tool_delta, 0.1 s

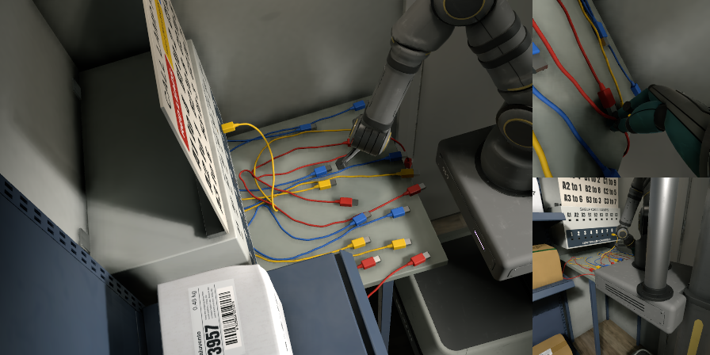R 65 1030 715, 25 97 6, -23 0 97, 0, tips 12 38 105, 21 38 104, 5 37 56. Base. Camera 1883, -14 84 53, 99 17 0

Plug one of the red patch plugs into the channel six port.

R500500500500500500501t502513496i495492496m500500498 B500500500
